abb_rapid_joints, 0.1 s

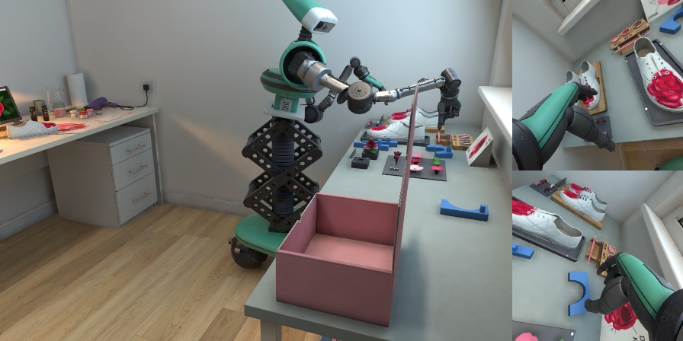R joints 69 37 -33 61 82 -87 -55, 625 -275 122, -4 2 -100, 43 90 0, 40, tips 15 8 124, 15 83 125, 6 43 74, -10 40 66, -21 39 59. L joints 15 -11 -19 140 -20 -111 3, 416 113 138, 0 0 -100, -100 0 0, 96, tips 15 12 123, 21 -106 124, 4 -106 125, -13 -107 122, -28 -104 102. Torso joints 203. Base. Camera 75 -1987 519, -11 94 -34, 99 12 -2
T_ROB_R: MoveAbsJ [68.7,37.4,-33.3,60.8,82.1,-87.3,-55.0], vmax, fine, tool0;
T_ROB_R: g_MoveTo 39.7;
T_ROB_R: Set_thumb [15.2,8.4,124.4];
T_ROB_R: Set_index [15.4,82.9,125.1];
T_ROB_R: Set_middle [6.2,43.3,74.1];
T_ROB_R: Set_ring [-9.9,40.0,66.0];
T_ROB_R: Set_little [-21.1,39.0,59.4];
T_ROB_L: MoveAbsJ [15.4,-11.0,-18.6,140.3,-20.1,-111.1,3.2], vmax, fine, tool0;
T_ROB_L: g_MoveTo 96.0;
T_ROB_L: Set_thumb [15.1,12.0,123.1];
T_ROB_L: Set_index [21.1,-105.7,124.2];
T_ROB_L: Set_middle [4.0,-106.2,125.3];
T_ROB_L: Set_ring [-12.5,-106.9,121.6];
T_ROB_L: Set_little [-28.1,-104.4,102.2];
Set_torso [202.8];
Set_base [0.0,0.0,0.0];

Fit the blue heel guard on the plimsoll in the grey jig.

T_ROB_R: MoveAbsJ [66.5,38.6,-32.3,63.1,80.4,-83.6,-47.5], vmax, fine, tool0;
T_ROB_R: g_MoveTo 22.9;
T_ROB_R: Set_thumb [15.2,20.6,124.4];
T_ROB_R: Set_index [15.4,70.4,125.1];
T_ROB_R: Set_middle [6.1,43.3,74.0];
T_ROB_R: Set_ring [-10.4,40.3,66.1];
T_ROB_R: Set_little [-20.7,39.1,59.3];
